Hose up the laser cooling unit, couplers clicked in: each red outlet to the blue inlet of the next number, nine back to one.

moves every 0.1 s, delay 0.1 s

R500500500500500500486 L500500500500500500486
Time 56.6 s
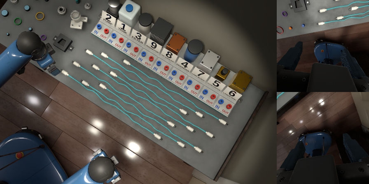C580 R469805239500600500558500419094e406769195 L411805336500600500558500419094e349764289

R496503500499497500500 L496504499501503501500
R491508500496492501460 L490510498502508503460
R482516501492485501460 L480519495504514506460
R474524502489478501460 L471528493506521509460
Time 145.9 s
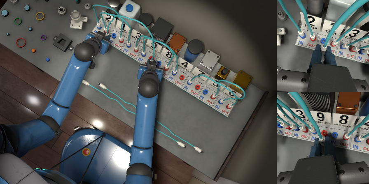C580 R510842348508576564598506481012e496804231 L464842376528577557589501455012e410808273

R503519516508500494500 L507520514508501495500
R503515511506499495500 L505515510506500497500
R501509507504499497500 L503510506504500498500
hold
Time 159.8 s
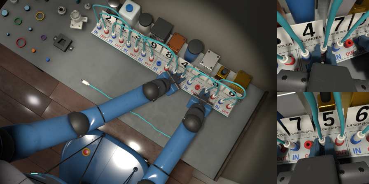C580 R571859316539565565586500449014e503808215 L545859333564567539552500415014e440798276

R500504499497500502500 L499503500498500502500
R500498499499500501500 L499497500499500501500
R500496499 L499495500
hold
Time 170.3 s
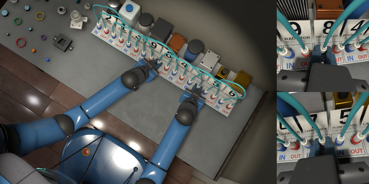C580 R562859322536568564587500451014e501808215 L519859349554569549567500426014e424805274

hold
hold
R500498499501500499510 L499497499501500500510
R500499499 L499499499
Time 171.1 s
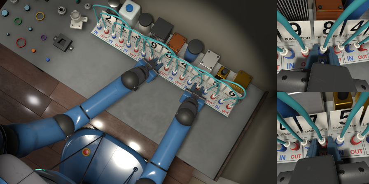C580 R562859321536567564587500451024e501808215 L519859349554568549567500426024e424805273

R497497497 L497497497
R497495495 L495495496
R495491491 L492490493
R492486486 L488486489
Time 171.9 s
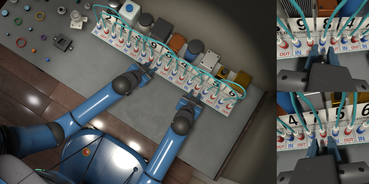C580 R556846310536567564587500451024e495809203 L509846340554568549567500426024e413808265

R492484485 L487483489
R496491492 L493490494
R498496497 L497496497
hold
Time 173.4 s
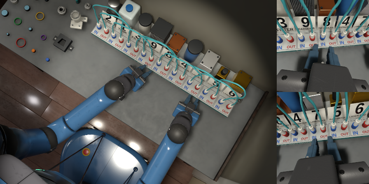C580 R553841305536567564587500451024e492809198 L505841337554568549567500426024e409809262

done
